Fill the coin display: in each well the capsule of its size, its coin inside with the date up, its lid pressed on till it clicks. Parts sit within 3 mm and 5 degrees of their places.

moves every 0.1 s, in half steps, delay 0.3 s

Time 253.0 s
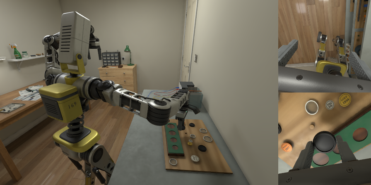C523 R558631424502600498449499414048e516567366 L408536526500600500588500453110e342502505

hold
hold
hold
hold
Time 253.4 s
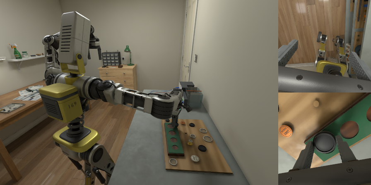C523 R552634434500600500449500414048e520565371 L408536526500600500588500453110e342502505

R489508508
R476514517
R470516519
R473516517
R484516509
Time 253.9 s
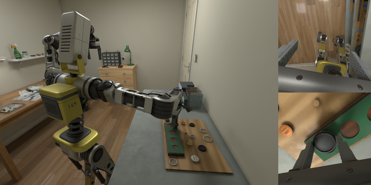C523 R552634434500600500449500414048e520564371 L408536526500600500588500453110e342502505

R497514502
R503510498
R505506497
R505504497
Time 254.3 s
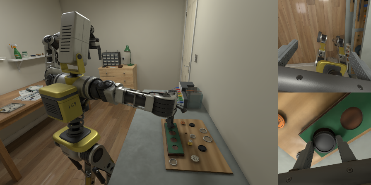C523 R546638438500600500449500414048e521564373 L408536526500600500588500453110e342502505

R505502497
hold
R503500500500500500510
R500500500500500500509
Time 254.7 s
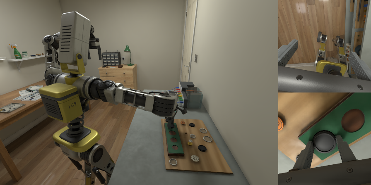C523 R547639437500600500449500414048e521564373 L408536526500600500588500453110e342502505

hold
R500500500
hold
hold
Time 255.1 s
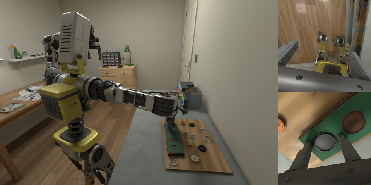C523 R548640437500600500449500414057e521564373 L408536526500600500588500453110e342502505

R500484500500500500495
R504468495
R517460476502500503500
R533464454
R546476437502500503500e478516469
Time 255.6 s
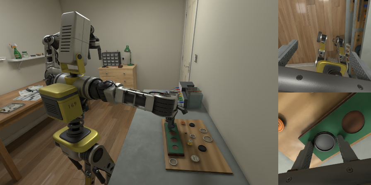C523 R548638437500600500449500414052e521564373 L408536526500600500588500453110e342502505

R550490430503500505500e477520472
R551498427502500506500
R554500427501500504500
R554502427502500503500
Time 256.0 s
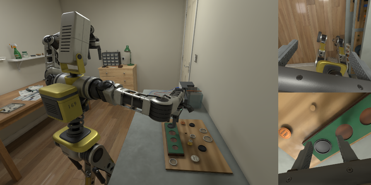C523 R554631428498600502449500414052e517566367 L408536526500600500588500453110e342502505

R552500428502500503500
R553500426502500503500e501504502
R552504428502500503500e506504508
R550514432501500504500
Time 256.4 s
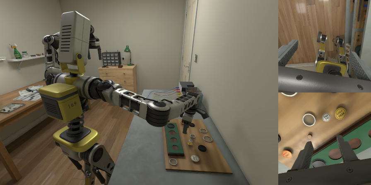C523 R567631411493600504449500414052e514567363 L408537526500600500588500453110e342502505

R543524440501500504500
R530532459502500503500
R515534480
R507520493500500500500
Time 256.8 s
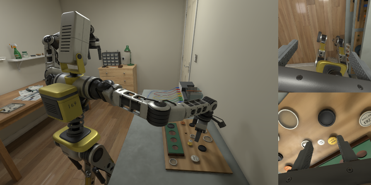C523 R577633395490599506449500414052e517567367 L408536526500600500588500453110e342502505

R502506499
hold
hold
R500516500
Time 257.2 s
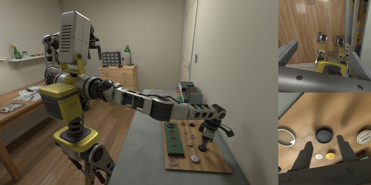C523 R580638391488599507449500414052e519566370 L408536526500600500588500453110e342502505

R500532500
R500530500e512488513
R500520500
hold
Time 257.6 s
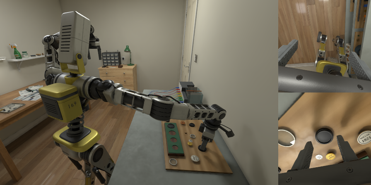C523 R580639391488599507449500414052e519566370 L408536526500600500588500453110e342502505

R501504502
hold
R500500500500500500479
hold
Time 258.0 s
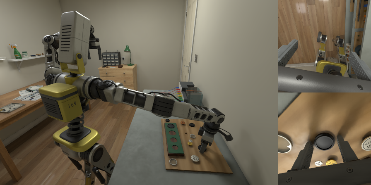C523 R580644391488599507449500414052e521564372 L408536526500600500588500453110e342502505

hold
hold
hold
hold
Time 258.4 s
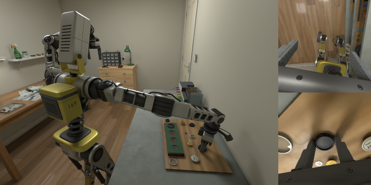C523 R580644391489599507449500414042e521564372 L408536526500600500588500453110e342502505

R500482500
R497460502
R485442513499500498500
R470436524497500495500
R450454540495500493500
R435478557495500493500
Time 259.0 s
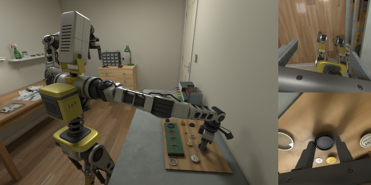C523 R580640392489599507449500414042e520564370 L408536526500600500588500453110e342502505

R428494564497500495500
R426500565497500495500
R426504565497500495500
R428508561498500497500e493506493
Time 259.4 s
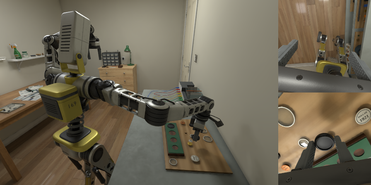C523 R568630402494600504448500414042e511565360 L408536526500600500588500453110e342502505

R445514547498500497500e499504498
R465518530499500496500e501502502
R483514514498498497500e502500503
Re500500500
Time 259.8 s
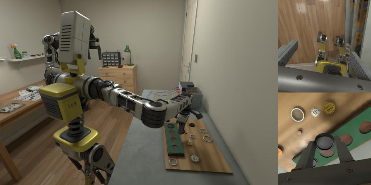C523 R555631413498600501448500414042e510565358 L408536526500600500588500453110e342501505

R500502500500500500500
hold
R498500501
R491510504
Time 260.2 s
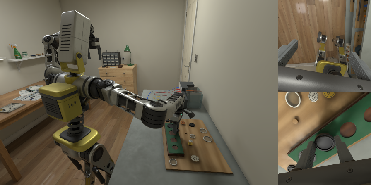C523 R550633417500600500449500414042e510565359 L408536525500600500588500453110e341501505

R483522510
R483524510
R486520508
R489512505
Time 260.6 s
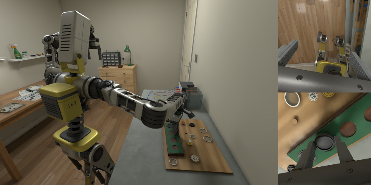C523 R549634418500600500449500414042e510566359 L408536526500600500588500453110e341501505

R493506505
R495504503
R497504502
hold
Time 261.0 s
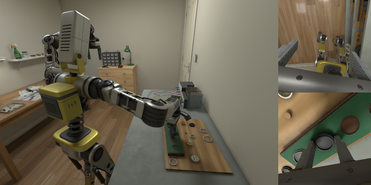C523 R546639420500600500449500414042e511565359 L408536526500600500588500453110e341501505

R498500501500500500510
R500500500500500500509
hold
R500500500
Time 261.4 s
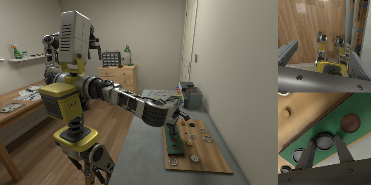C523 R545639420500600500449500414042e511565360 L408536526500600500588500453110e342501505

hold
hold
R500484500500500500496
R505468504499500498500
R526460516498500497500
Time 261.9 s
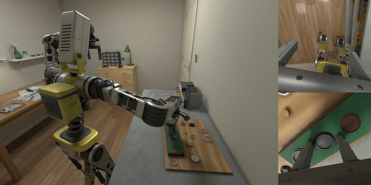C523 R545639420500600500449500414051e511565360 L408536526500600500588500453110e342501505

R550464528497500495500
R570478539497500495500
R576490544497500495500
R577498546497500492500
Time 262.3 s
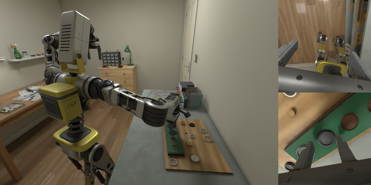C523 R549633422502600499449500414047e514564363 L408536525500600500588500453110e341501505

R577500546497500492500
R577502543495500493500
R577504543497500492500
R572514542497500492500
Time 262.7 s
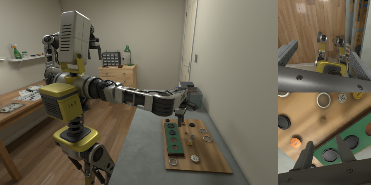C523 R563631431505600497449500414047e521562373 L408536526500600500588500453110e341501505

R566524537497500492500
R545532525495500493500
R523532511497500495500
R507520503499500496500
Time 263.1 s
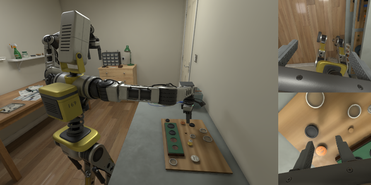C523 R579632440510599494449500414047e528560390 L408536526500600500588500453110e341501505

hold
hold
hold
R500518500
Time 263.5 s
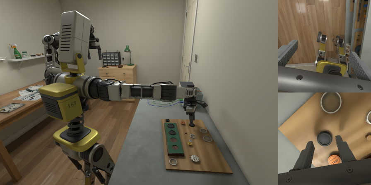C523 R586638443513599492448500414047e530561399 L408536526500600500588500453110e341501505

R501532502
R501530502
R500520500
R500510500
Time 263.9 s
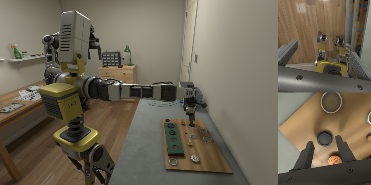C523 R586639443514599492448500414047e530562399 L408536526500600500588500453110e341501505

hold
hold
R498500501500500500479
hold
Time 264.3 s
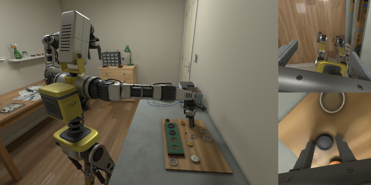C523 R586644444514599492448500414047e530563401 L408536526500600500588500453110e342501505

hold
hold
hold
hold
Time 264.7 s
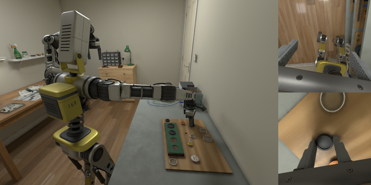C523 R586644444514599492448500414037e530563401 L408536526500600500588500453110e342501505

R502482499
R498464497
R490444490502500503500
R479436478502500506500
R463452458502500506500
R447476440503500505500
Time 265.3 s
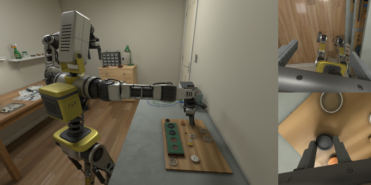C523 R585639443514599492449500414037e530562399 L408536526500600500588500453110e342501505

R438492431503500505500
R438498431502500506500e458516414
R438500434502500506500e454522422
R438502434503500508500
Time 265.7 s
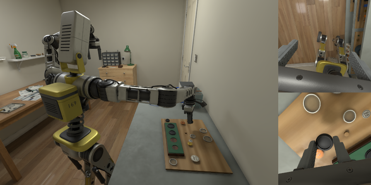C523 R576630433510599495448500414037e527560385 L408536526500600500588500453110e342501505

R438502434503500508500
R438502431502500506500
R440502433503500505500e437516437
R443508437503500505500e439514445
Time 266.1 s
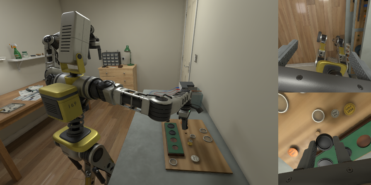C523 R563630419506600497449500414037e517564367 L408536526500600500588500453110e342502505

R457514454502500506500e453512462
R475518471502500506500e473506480
R488514487
hold
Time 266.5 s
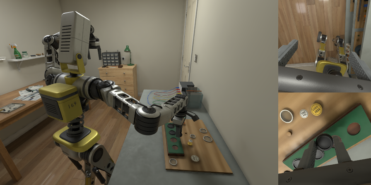C523 R550631405503600499449500414037e504567353 L408536525500600500588500453110e342502505

hold
hold
R492506506
R481514511
R477518512
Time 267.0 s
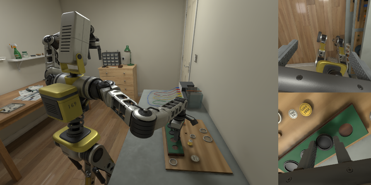C523 R548634402500600500449500414037e500568350 L408536526500600500588500453110e342502505

R478516511501500502500
R489516508
R497514502
R503510498
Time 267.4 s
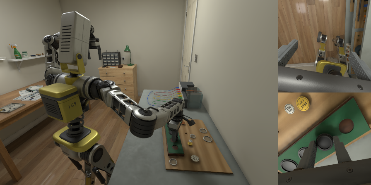C523 R545636404500600500449500414037e500567350 L408536526500600500588500453110e342502505

R505506497
R506504498
hold
R503500498
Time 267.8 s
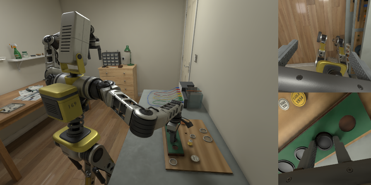C523 R543639405500600500449500414037e500567350 L408536526500600500588500453110e342502505

R502500499500500500510
R502502499500500500509
hold
R500500500
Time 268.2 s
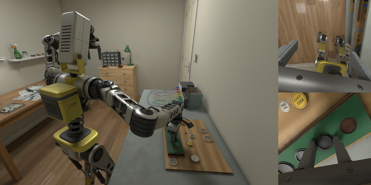C523 R544639405500600500449500414037e500567350 L408536526500600500588500453110e342502505

hold
hold
R500480503500500500496
R500462510501500502500e501502502
R501458539503500505500e519506516
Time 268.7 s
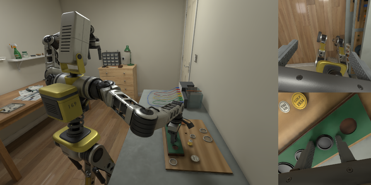C523 R544640404500600500449500414046e500567350 L408536526500600500588500453110e342502505

R504466574505500507500e546498536
R504482595503500508500e563488553
R502494599503500508500e565488564
R503498601505500507500e562486569
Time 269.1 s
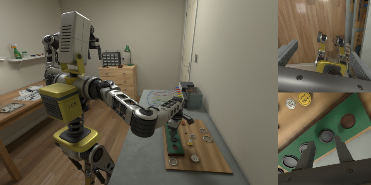C523 R544633408498600501449500414042e502568351 L408536525500600500588500453110e342502505

R505500600505500507500
R504500603505500507500
R503502601505500507500
R503510596505500507500
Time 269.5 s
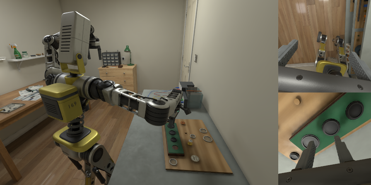C523 R545631429493600504449499414042e515565364 L408536526500600500588500453110e342502505

R504520588505500507500
R503532562503500505500
R502536533505500504500
R501524512e505498514
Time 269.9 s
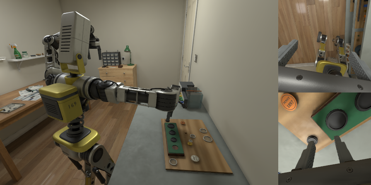C523 R546632451487599507449499414042e526561382 L408536526500600500588500453110e342502505

R501508502e502496503
Re502498499
hold
hold
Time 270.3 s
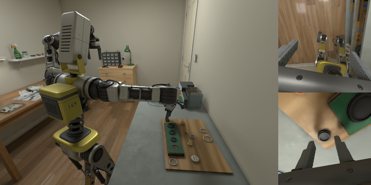C523 R546638460484598509449500414042e529561392 L408536525500600500588500453110e342502505

hold
hold
R500516500
R498530501500500503500
R497530500
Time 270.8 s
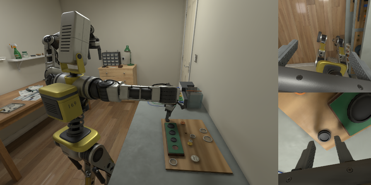C523 R546638459484598510449500414042e529560391 L408536526500600500588500453110e342502505

R500520500500500500500
R500510500
hold
hold
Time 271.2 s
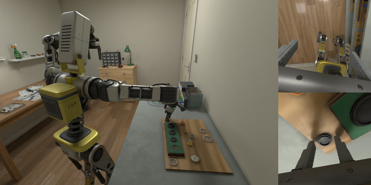C523 R546643460483598509449499414042e529561393 L408536526500600500588500453110e342502505

R500500500500500500479
hold
hold
hold
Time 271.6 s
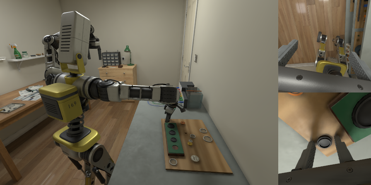C523 R546644460484598509449500414042e529561394 L408536526500600500588500453110e342502505

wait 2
R500482500
R500462497499500498500
R500442480498500497500
R499436461498500497500
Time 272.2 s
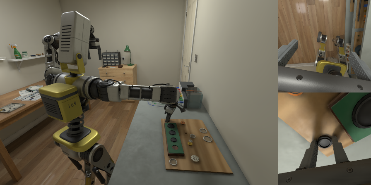C523 R546644460484598509449500414031e529561394 L408536526500600500588500453110e342502505

R500454434497500495500
R500480414497500495500
R500494404497500495500
R499500402497500495500e453526423
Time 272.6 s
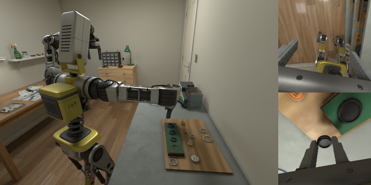C523 R546631451487599508449500414031e526561383 L408536526500600500588500453110e342502505

R499502402497500495500e450528427
R500502404497500495500
R501500401497500495500
R499500402497500495500
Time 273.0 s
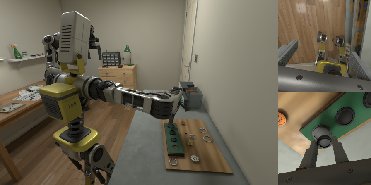C523 R546630433490599506448500414031e519564369 L408537526500600500588500453110e342502505

R499500402497500495500e441510449
R500500404495500493500e439510453
R499504405e441506459
R499508410497500495500e447502467
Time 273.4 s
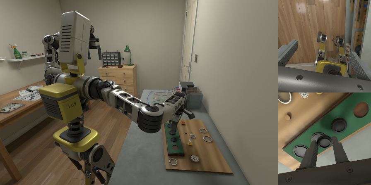C523 R546630412494600504449500414031e507567355 L408536526500600500588500453110e342502505

R500514431495500493500e459506477
R501518457
R500514480498500497500
hold
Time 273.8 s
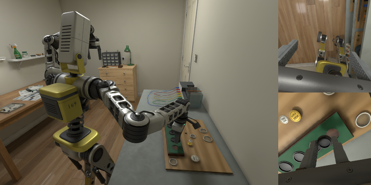C523 R546631392498600502449500414031e494569346 L408536525500600500588500453110e342502505

hold
hold
R495510503
R490522507
